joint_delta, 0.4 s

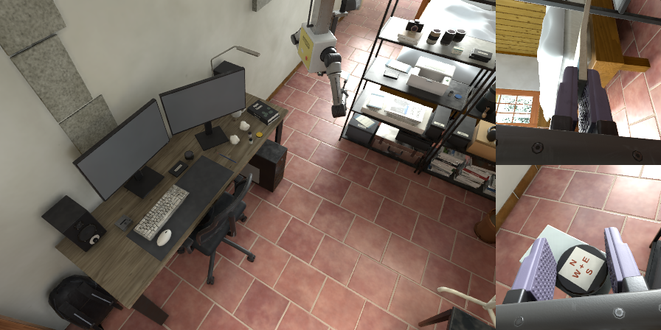R joints -6 51 -50 124 67 -16 135, 263 -101 616, 31 86 -39, 94 -34 0, 48. L joints 1 55 -76 117 89 51 30, 287 178 602, 89 -44 -9, -8 4 -100, 7. Torso joints 172. Base. Camera -1015 -1975 2317, 13 58 -80, 97 -23 -1

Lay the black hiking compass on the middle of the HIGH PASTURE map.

R505500492492512507488494 L501496499491494501507493 T542 B500500500
